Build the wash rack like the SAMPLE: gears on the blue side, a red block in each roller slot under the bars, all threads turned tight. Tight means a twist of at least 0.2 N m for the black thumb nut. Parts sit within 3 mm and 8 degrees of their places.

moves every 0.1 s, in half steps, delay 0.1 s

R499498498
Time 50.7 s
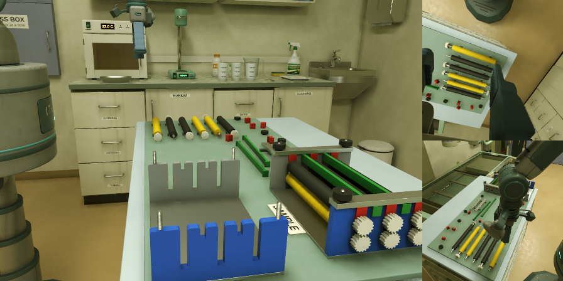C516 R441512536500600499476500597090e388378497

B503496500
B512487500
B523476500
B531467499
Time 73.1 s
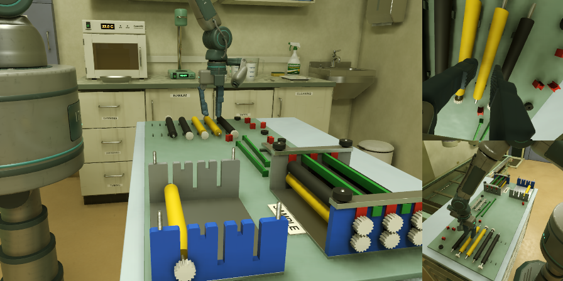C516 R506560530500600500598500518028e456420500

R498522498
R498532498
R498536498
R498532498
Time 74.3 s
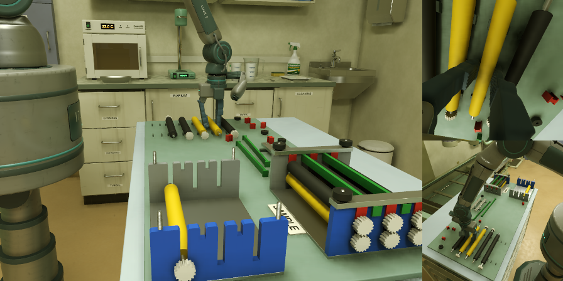C516 R506571530500600500598500518024e459427502

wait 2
R498486498
R498470498
R497442493500496500500
R495420481500488500500
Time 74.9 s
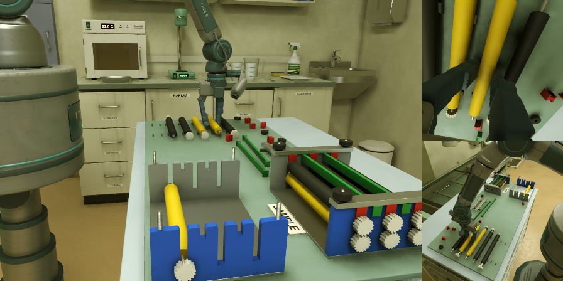C516 R506569530500600500598500518024e459425501

R496414448500468500500
R492428412500450500500
R492452387500440500500
R491474377500436500500
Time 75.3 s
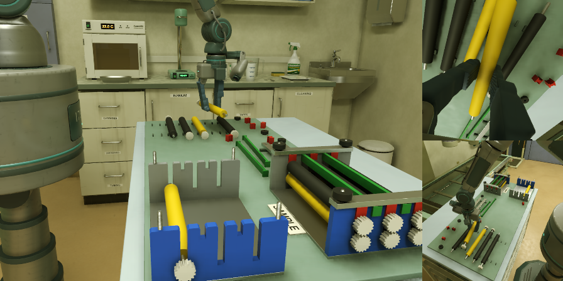C516 R505553519500600500592499539024e454411493

R491484373497434501500
R492486373497434500500
R491486373499434499500
R489488374499434498500
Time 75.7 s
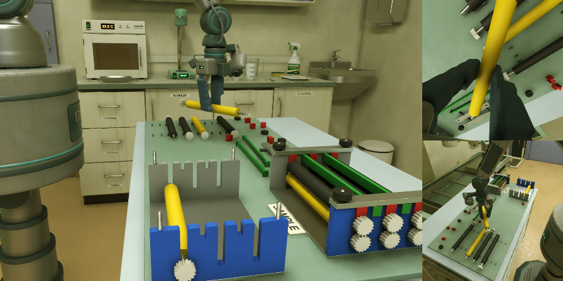C516 R503549493500600501563499578024e454403477

R490486373497434499500
R490486374498434501500
R490486375498434501500
R489486374498434500500
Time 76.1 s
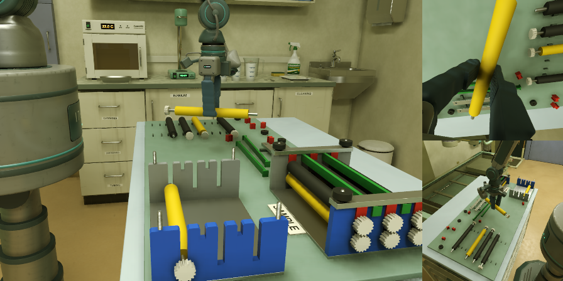C516 R501546466500600501519499598024e453399461

R490486374496434498500
R490486373496434500500
R490486374496434499500
R491486374498434499500
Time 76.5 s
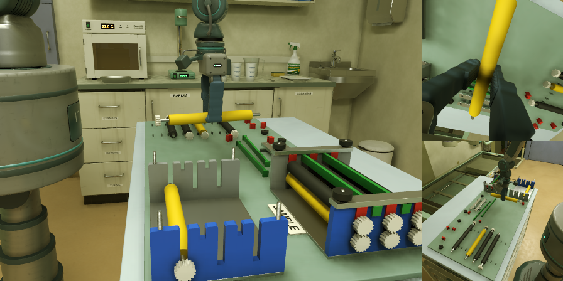C516 R499544440500600501470499595024e450397446

R491486375498434499500
R490486374497434501500
R490486374497434500500
R490486375497434500500
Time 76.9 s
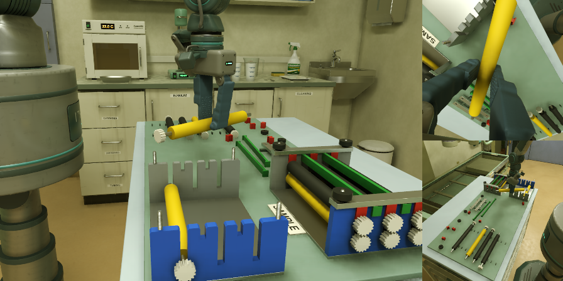C516 R497542413500600502428499570024e447397430

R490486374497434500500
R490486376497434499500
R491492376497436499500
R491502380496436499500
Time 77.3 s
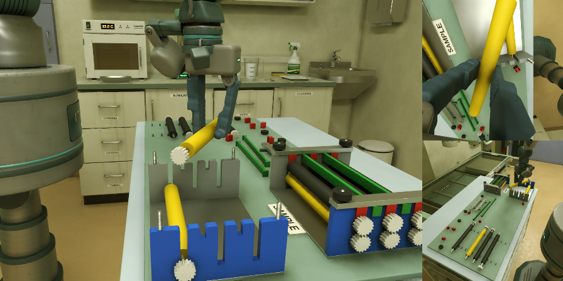C516 R495539386500600502404499527024e444400416

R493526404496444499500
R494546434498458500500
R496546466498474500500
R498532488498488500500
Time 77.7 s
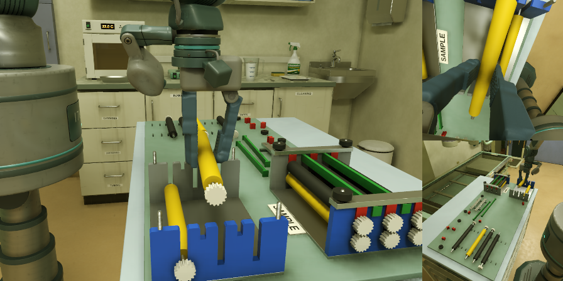C516 R494546365499600502401500485023e445410403

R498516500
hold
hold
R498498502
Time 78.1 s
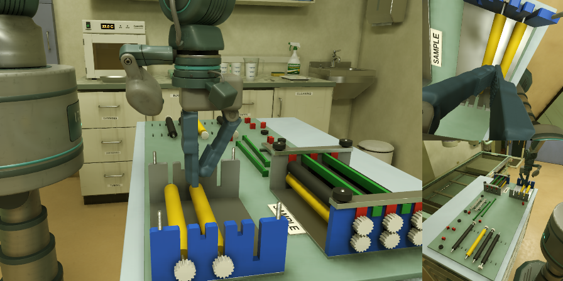C516 R494550364500600501402500482000e446412402

R497492504500500500540
R499480506500502500540
R500468522500508500540
R500462555500524500540
R505464586500544500521
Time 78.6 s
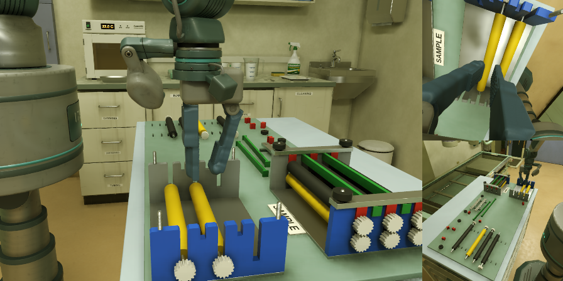C516 R494547365499600501401500485029e445409404

R507474613500560500500
R510486626500570500500
R510492632502574500500
R509494632502574499500
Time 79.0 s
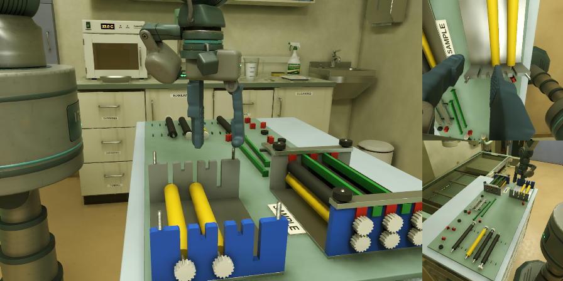C516 R496541387500600500403500525050e445401417

R509494631502574499500
R508494632502574499500
R508492633503576498500
R509492634504576499500
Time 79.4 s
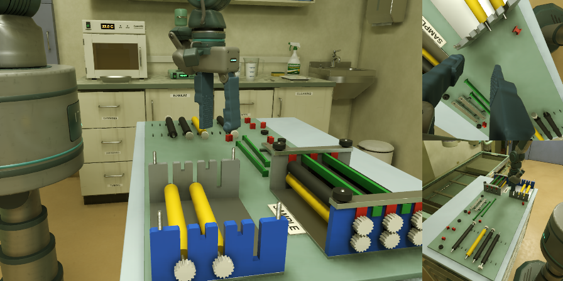C516 R498540415500600499431500572050e447397433

R509492633503574500500
R509494632502574501500
R509494631503574499500
R508494631502574498500
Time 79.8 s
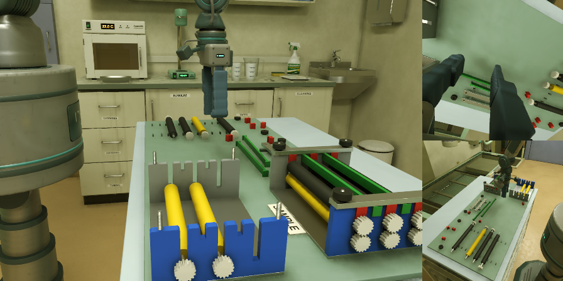C516 R500539443500600499479501598050e448395449

R508494633502574500500
R510494634504576500500
R510494633504576499500
R508492631502574499500
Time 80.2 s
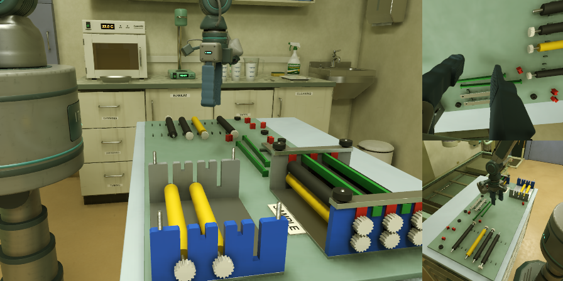C516 R503539471500600499534501594050e448395464

R511492632502574499500
R511494632503574500500
R509496632503574500500
R510502626503570500500
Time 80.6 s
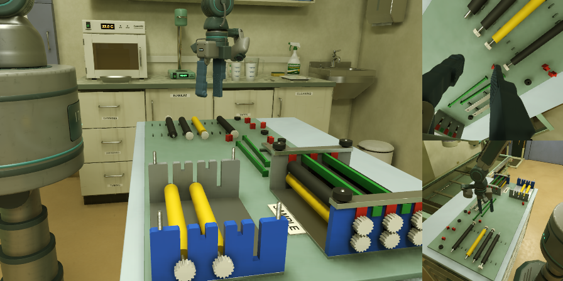C516 R505538503500600499582501557050e448400483

R507514609503562499500
R506526581503548499500
R505530545503526499500
R503524515502510498500
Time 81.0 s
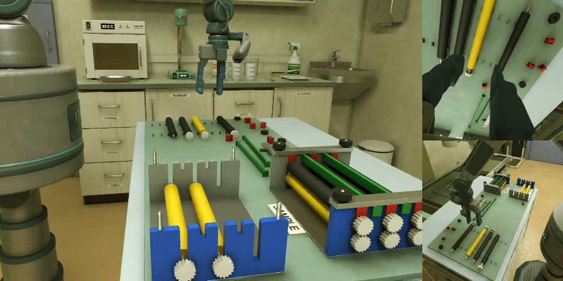C516 R507541523500600499598500522050e449406492

hold
R500500498502500500500
hold
hold
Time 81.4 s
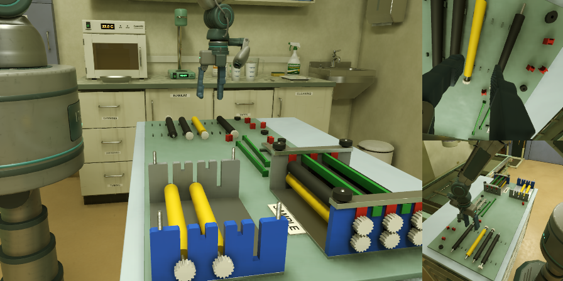C516 R507544525500600500598500518050e451408494

hold
hold
hold
R497484493
R497470485
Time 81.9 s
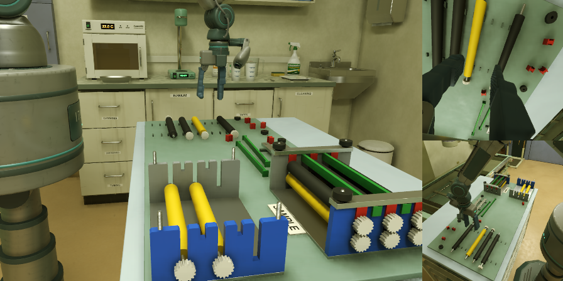C516 R507544525500600500598500518050e450408494

R497458459
R495454428
R494460397
R493470379
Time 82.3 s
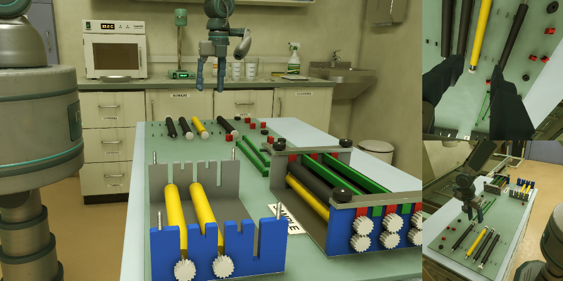C516 R507536514500600500598500518050e448402488

R494476371
R492478371
R490478370
R490478370498500500500
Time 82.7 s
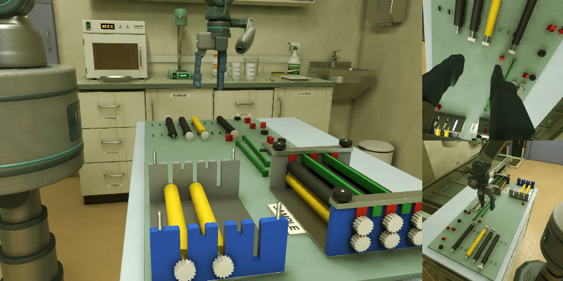C516 R505531487500600501598500518050e445394473

R493480369
R493480369
R492480371
R492478371
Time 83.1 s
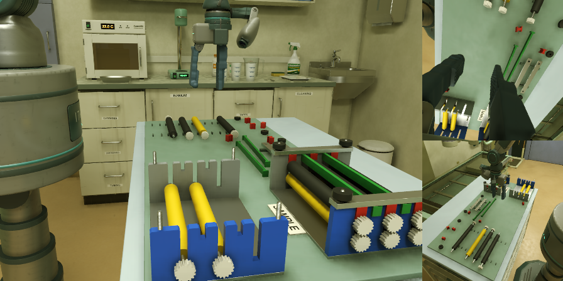C516 R504527460500600501598500518050e442389459

R492478371
R492478371
R492480371
R491484375
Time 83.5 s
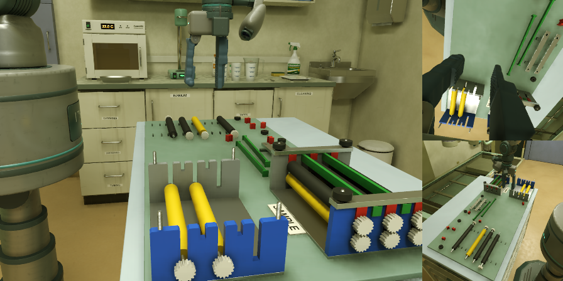C516 R502523432500600501598500518050e439387445

R493498387
R494514406
R496522440
R496524475
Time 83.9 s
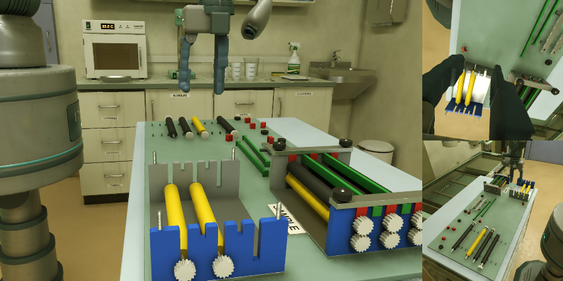C516 R501524410500600501598500518050e439389434

R499514496
hold
hold
hold
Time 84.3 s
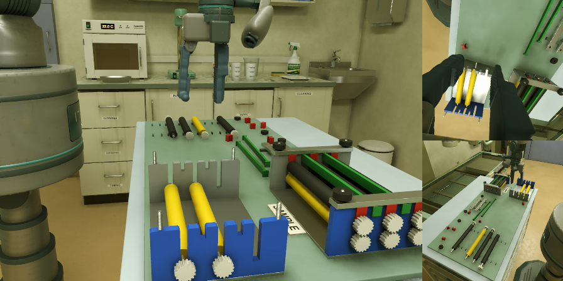C516 R501527408500600500598500518050e441391431

hold
hold
R497498504
R497498506
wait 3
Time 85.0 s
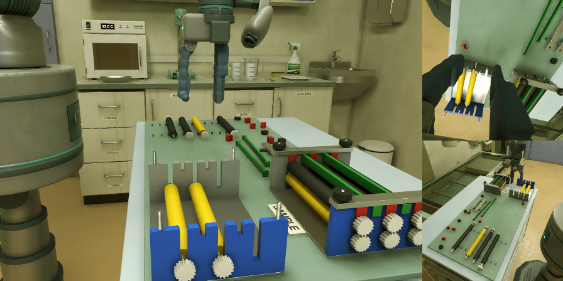C516 R501527409500600500598500518050e441391432

R497486506500500500481
R495474515500496500500
R492474543500478498500
R488486573500456498500
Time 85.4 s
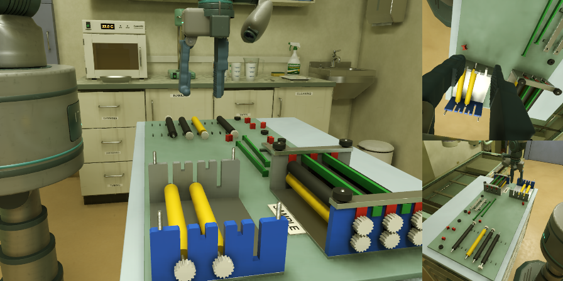C516 R501524411500600500598500521041e439390433

R486504600500432498500
R486520614501416498500
R484528618501410498500
R484530618501410498500
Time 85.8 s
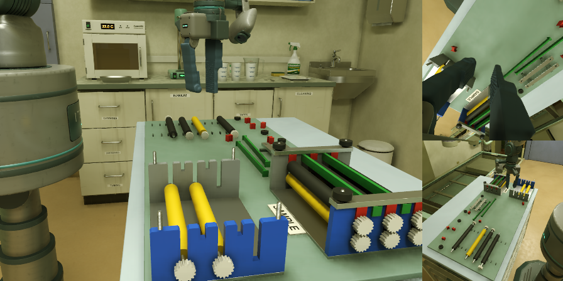C516 R498526432501600501574499567031e438387442

R483530618503410500500
R483530618504410499500
R483530617504410498500
R484530618504410499500
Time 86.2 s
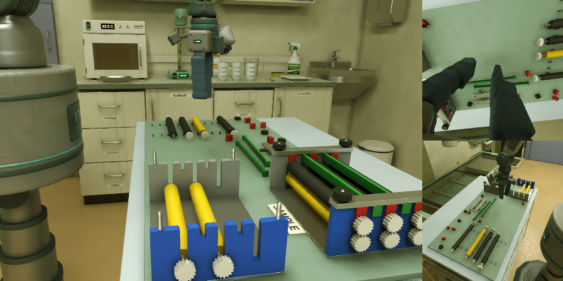C516 R495533457500600502516497599031e441389454

R483532618504410502500
R483532619504410502500
R484530618504408501500
R485530617504408502500
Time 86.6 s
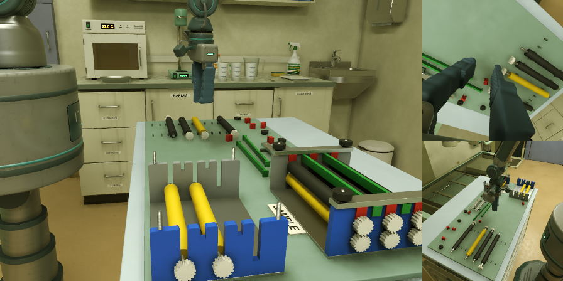C516 R492540482497600503451496587031e445393468

R484530616503410502500
R485532617503410503500
R484532616504410502500
R485536611504412503500
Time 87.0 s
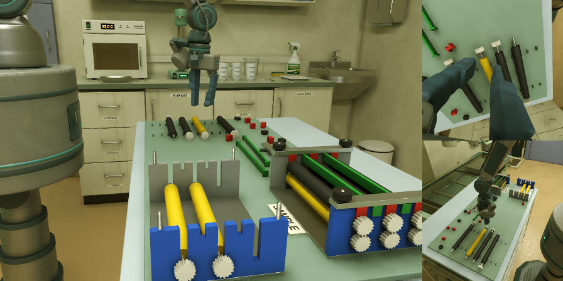C516 R489547507494600501407494537031e448400483

R488544593503422503500
R490548573502438502500
R493542542502464500500
R497530516502486500500
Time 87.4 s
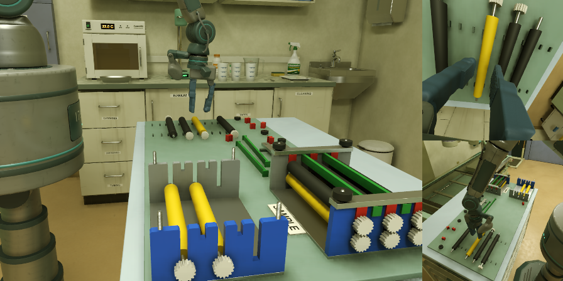C516 R487557526492600498401491485031e449410498

R500514502
hold
R500498498500500500500
hold
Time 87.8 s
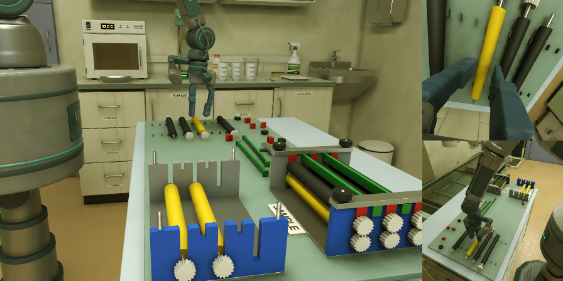C516 R487560527491600498402491482031e451413501

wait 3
R499496496
R499496494
hold
hold
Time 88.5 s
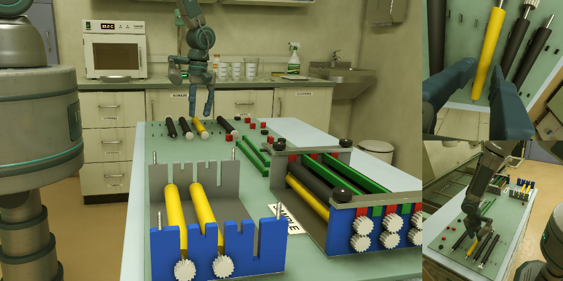C516 R487560526491600498402491482031e451413501

hold
R498502500
R498510500
R500522500
R500532500
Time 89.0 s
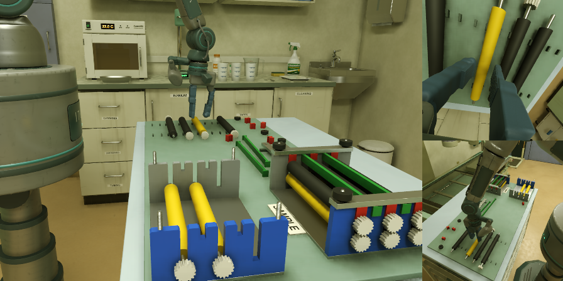C516 R487561526491600498402491482031e451414501

R498538500
R498536500
R498526498
R498514498
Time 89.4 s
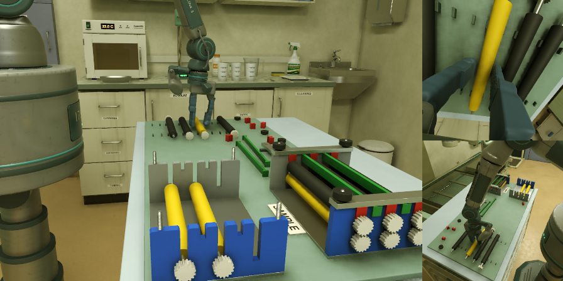C516 R487570527491600498402491482031e455421504

R500504498
R502500498
R502500498500500498469
hold
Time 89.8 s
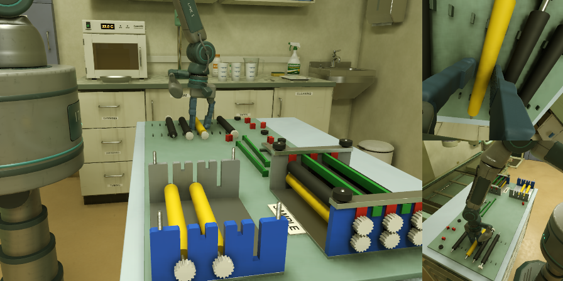C516 R487571527491600498402491482031e455422504

hold
hold
hold
hold
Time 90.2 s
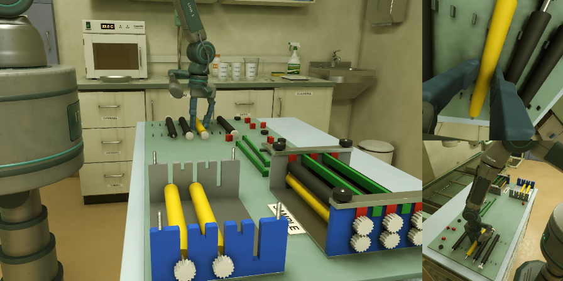C516 R487571527492600498402492482024e455422504

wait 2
R498488498
R497472495
R498446488
R500426470
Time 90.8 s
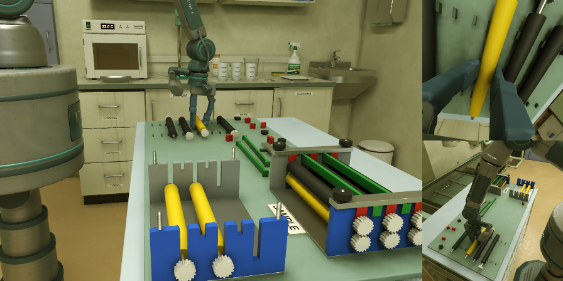C516 R487568527492600498402492482024e454420503

R507430434
R510446400
R513464381500500500500
R513472377500500498500
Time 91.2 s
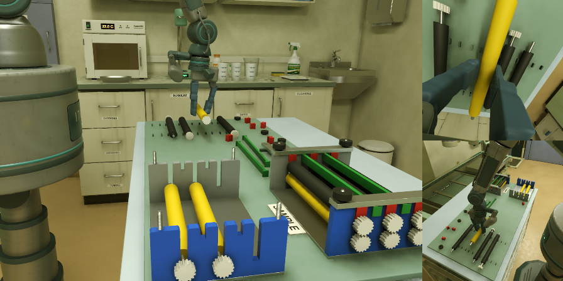C516 R489555511492600499402492482024e451408493

R511476376
R512476374498500498500
R512478374
R512478374498500498500
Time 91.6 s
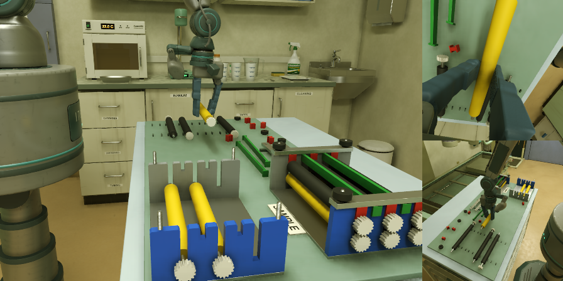C516 R492550485493600500402494482024e452402476

R512478376
R512478376498500498500
R513478376496500497500
R513476375496500497500
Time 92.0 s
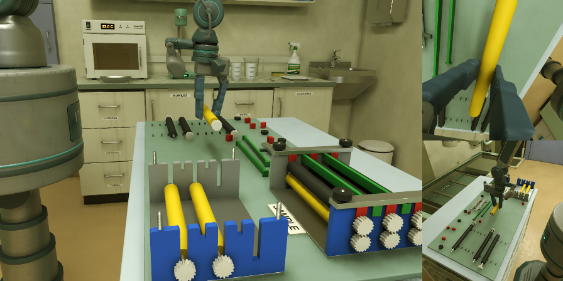C516 R495545455495600500402495482024e451397455

R513476377498500498500
R511476376498500498500
R512476376
R514476377498500498500
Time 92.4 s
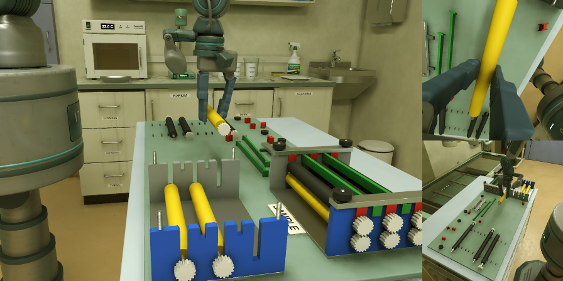C516 R497542432496600500402496482024e449396444

R513478379498500498500
R512478378498500498500
R512476378496500497500
R512476378
